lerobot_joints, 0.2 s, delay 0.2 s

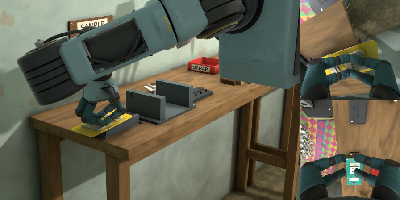R joints 104 91 -104 108 -90 89 -163, 394 -432 144, 0 0 -100, 100 0 0, 14, tips 19 -15 109, 19 15 109, -19 15 109, -19 -15 110. L joints 59 44 -76 112 -117 82 133, 437 137 26, 11 -12 -99, 38 92 -7, 0, tips 19 5 108, 19 -4 108, -19 -5 108, -19 5 108. Torso joints 673. Base. Camera -313 898 434, 59 -75 -31, -79 -62 0
{"right_j1.pos": 103.6, "right_j2.pos": 91.4, "right_j3.pos": -104.4, "right_j4.pos": 108.0, "right_j5.pos": -89.9, "right_j6.pos": 89.0, "right_j7.pos": -163.4, "right_grip.pos": 12, "right_thumb_x.pos": 18.6, "right_thumb_y.pos": -15.0, "right_thumb_z.pos": 109.3, "right_index_x.pos": 18.6, "right_index_y.pos": 14.9, "right_index_z.pos": 109.3, "right_middle_x.pos": -18.6, "right_middle_y.pos": 15.1, "right_middle_z.pos": 109.2, "right_ring_x.pos": -18.6, "right_ring_y.pos": -15.4, "right_ring_z.pos": 109.5, "left_j1.pos": 58.5, "left_j2.pos": 44.5, "left_j3.pos": -75.7, "left_j4.pos": 111.8, "left_j5.pos": -116.8, "left_j6.pos": 82.5, "left_j7.pos": 132.8, "left_grip.pos": 0, "left_thumb_x.pos": 18.6, "left_thumb_y.pos": 5.2, "left_thumb_z.pos": 107.6, "left_index_x.pos": 18.6, "left_index_y.pos": -4.4, "left_index_z.pos": 107.6, "left_middle_x.pos": -18.6, "left_middle_y.pos": -4.6, "left_middle_z.pos": 108.1, "left_ring_x.pos": -18.6, "left_ring_y.pos": 4.9, "left_ring_z.pos": 107.7, "t1.pos": 672.7, "forward.pos": 0.0, "left.pos": 0.0, "turn_left.pos": 0.0}

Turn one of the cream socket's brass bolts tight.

{"right_j1.pos": 103.6, "right_j2.pos": 91.4, "right_j3.pos": -104.4, "right_j4.pos": 108.1, "right_j5.pos": -89.9, "right_j6.pos": 89.0, "right_j7.pos": -163.4, "right_grip.pos": 12, "right_thumb_x.pos": 18.6, "right_thumb_y.pos": -15.0, "right_thumb_z.pos": 109.2, "right_index_x.pos": 18.6, "right_index_y.pos": 15.0, "right_index_z.pos": 109.2, "right_middle_x.pos": -18.6, "right_middle_y.pos": 15.6, "right_middle_z.pos": 109.4, "right_ring_x.pos": -18.6, "right_ring_y.pos": -15.4, "right_ring_z.pos": 109.6, "left_j1.pos": 60.5, "left_j2.pos": 45.0, "left_j3.pos": -77.8, "left_j4.pos": 111.4, "left_j5.pos": -111.8, "left_j6.pos": 79.6, "left_j7.pos": 97.9, "left_grip.pos": 0, "left_thumb_x.pos": 18.6, "left_thumb_y.pos": -5.7, "left_thumb_z.pos": 99.1, "left_index_x.pos": 18.6, "left_index_y.pos": 9.7, "left_index_z.pos": 93.5, "left_middle_x.pos": -18.6, "left_middle_y.pos": 10.6, "left_middle_z.pos": 93.7, "left_ring_x.pos": -18.6, "left_ring_y.pos": -10.1, "left_ring_z.pos": 93.9, "t1.pos": 672.7, "forward.pos": 0.0, "left.pos": 0.0, "turn_left.pos": 0.0}
